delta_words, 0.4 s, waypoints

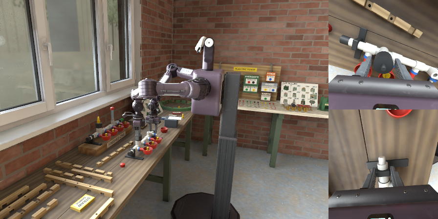R -74 641 1671, 0 100 0, 95 0 -32, 34. L -161 581 1416, 0 100 0, 6 0 100, 57. Base. Camera 692, 1 27 96, 100 -2 0

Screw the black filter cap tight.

R right 0 tipaway 0 close 34 L right 1 ccw 53 B500500500
